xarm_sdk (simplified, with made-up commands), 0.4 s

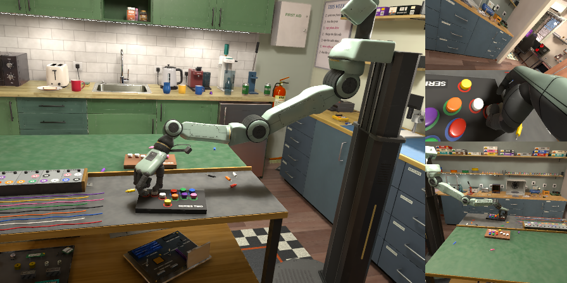R 821 281 38, 4 6 -100, 56 82 7, 16, tips 22 32 127, 23 81 130, 8 52 89, -13 49 79. Base. Camera 613 1391 630, -1 -95 -31, -100 -1 7
arm.set_servo_cartesian([820.9, 280.7, 37.8, 176.1, 0.0, 145.7])
arm.set_gripper_position(119)
arm.move_thumb(22.3, 31.7, 127.1)
arm.move_index(22.8, 81.5, 130.3)
arm.move_middle(8.3, 52.4, 89.0)
arm.move_ring(-13.4, 48.6, 79.3)
base.move(0.0, 0.0, 0.0)

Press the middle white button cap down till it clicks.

arm.set_servo_cartesian([817.5, 278.7, 6.4, 176.1, -0.1, 145.8])
arm.set_gripper_position(130)
arm.move_thumb(22.0, 30.2, 129.7)
arm.move_middle(8.3, 52.4, 89.1)
arm.move_ring(-13.4, 48.0, 78.7)
base.move(-0.1, 0.0, 0.0)
